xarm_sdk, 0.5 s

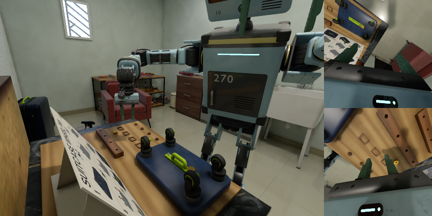R 433 -410 154, 0 0 -100, 71 -71 0, 38. L 485 117 512, 0 0 -100, 0 100 0, 110. Base. Camera 927 124 439, -79 -53 -31, -56 83 3
right.set_servo_cartesian([433.3, -409.7, 154.5, -179.8, 0.0, 45.1])
right.set_gripper_position(294)
left.set_servo_cartesian([484.7, 116.6, 512.1, -179.9, 0.1, -179.9])
left.set_gripper_position(850)
base.move(0.0, 0.0, 0.0)

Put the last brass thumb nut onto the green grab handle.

right.set_servo_cartesian([414.4, -522.4, 86.5, -179.7, -0.1, 42.2])
left.set_servo_cartesian([484.5, 116.9, 512.7, -179.9, 0.1, -179.9])
